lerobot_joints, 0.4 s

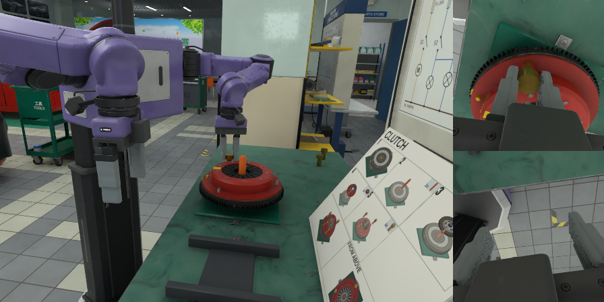R joints 134 71 46 126 -52 -95 48, 410 -281 186, 2 1 -100, 49 -87 0, 94. L joints 91 57 77 137 -69 -97 -120, 335 153 111, 0 0 -100, 77 64 0, 27. Torso joints 763. Base. Camera 823 -564 401, -54 78 -30, 81 58 4
{"right_j1.pos": 133.9, "right_j2.pos": 70.9, "right_j3.pos": 45.8, "right_j4.pos": 125.9, "right_j5.pos": -51.8, "right_j6.pos": -95.4, "right_j7.pos": 48.2, "right_grip.pos": 100, "left_j1.pos": 90.7, "left_j2.pos": 57.4, "left_j3.pos": 77.1, "left_j4.pos": 137.1, "left_j5.pos": -69.1, "left_j6.pos": -97.5, "left_j7.pos": -119.9, "left_grip.pos": 28, "t1.pos": 763.3, "forward.pos": 0.0, "left.pos": 0.0, "turn_left.pos": 0.0}

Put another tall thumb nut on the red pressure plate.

{"right_j1.pos": 133.9, "right_j2.pos": 70.9, "right_j3.pos": 45.8, "right_j4.pos": 125.9, "right_j5.pos": -51.8, "right_j6.pos": -95.4, "right_j7.pos": 48.1, "right_grip.pos": 100, "left_j1.pos": 91.7, "left_j2.pos": 57.6, "left_j3.pos": 77.5, "left_j4.pos": 137.4, "left_j5.pos": -67.5, "left_j6.pos": -98.3, "left_j7.pos": -119.9, "left_grip.pos": 48, "t1.pos": 763.3, "forward.pos": -0.1, "left.pos": 0.0, "turn_left.pos": 0.0}
